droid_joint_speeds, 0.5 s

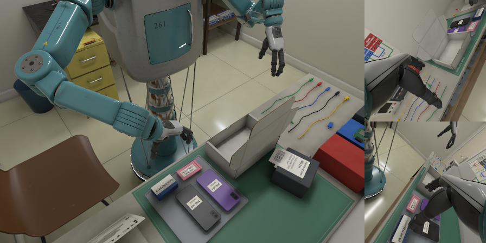R joints 63 51 -67 86 104 -68 -65, 471 -236 162, 0 0 -100, 4 100 0, 96, tips 15 -12 123, 21 106 124, 4 106 125. L joints 17 44 -6 133 48 -90 15, 407 259 231, 0 0 -100, -93 38 0, 96, tips 15 12 123, 21 -106 124, 4 -106 125. Torso joints 385. Base. Camera 853 -464 749, -56 40 -73, 58 81 0

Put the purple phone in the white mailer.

[0.00, 0.00, 0.00, 0.00, 0.00, 0.00, 0.00, 0.00, 0.000, 0.000, 0.000, 0.000, 0.000, 0.000, 0.000, 0.000, 0.000, 0.00, 0.00, 0.00, 0.00, 0.00, 0.00, 0.00, 0.00, 0.000, 0.000, 0.000, 0.000, 0.000, 0.000, 0.000, 0.000, 0.000, 0.000, 0.108, 0.054, 0.050]
